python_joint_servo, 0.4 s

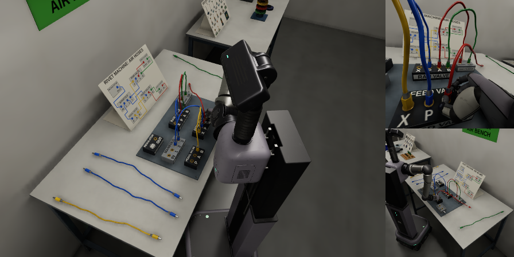R joints 27 120 47 126 99 -68 -136, 104 -417 50, 61 23 -76, 42 -91 5, 4, tips 18 28 90, 16 51 92, 5 38 53, -9 36 47. Torso joints 824. Base. Camera 296 542 1118, -9 -65 -76, -99 9 4
arm.servo_j([0.469, 2.101, 0.816, 2.206, 1.720, -1.179, -2.376])
arm.gripper.move(0.004)
arm.move_thumb(0.018, 0.028, 0.090)
arm.move_index(0.016, 0.051, 0.092)
arm.move_middle(0.005, 0.038, 0.053)
arm.move_ring(-0.009, 0.036, 0.047)
torso.move(0.824)
base.move(0.000, 0.000, 0.000)

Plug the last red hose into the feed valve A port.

arm.servo_j([0.519, 2.077, 0.691, 2.148, 1.683, -1.321, -2.393])
arm.gripper.move(0.017)
arm.move_thumb(0.015, 0.019, 0.090)
arm.move_index(0.015, 0.060, 0.092)
arm.move_middle(0.005, 0.038, 0.057)
arm.move_ring(-0.008, 0.034, 0.052)
